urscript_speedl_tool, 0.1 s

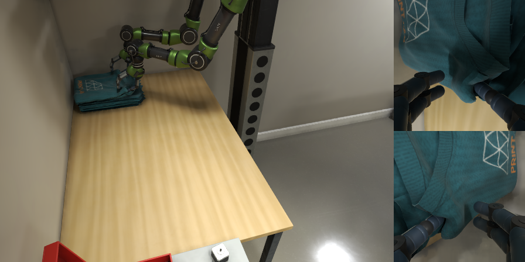R -472 791 1511, -63 76 -18, -73 -65 -21, 39, tips 0 -30 146, 12 27 147, -12 26 147. L -389 789 1310, -62 76 -18, 73 65 21, 40, tips 0 29 146, 12 -28 147, -12 -27 147. Base. Camera 1716, 1 64 77, 100 -1 0

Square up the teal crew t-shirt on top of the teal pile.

speedl(in_tool([0.001, -0.012, 0.005, 0.17, -0.04, -0.03]), a=5) # right
rq_move(196) # right
set_thumb([0.000, 0.014, 0.000]) # right
set_index([0.000, -0.019, 0.000]) # right
set_middle([0.000, -0.017, 0.000]) # right
speedl(in_tool([-0.001, 0.006, 0.003, -0.14, -0.07, -0.06]), a=5) # left
rq_move(195) # left
set_thumb([0.000, -0.014, 0.000]) # left
set_index([0.000, 0.016, 0.000]) # left
set_middle([0.000, 0.016, 0.000]) # left
set_base([0.000, 0.000, 0.00])
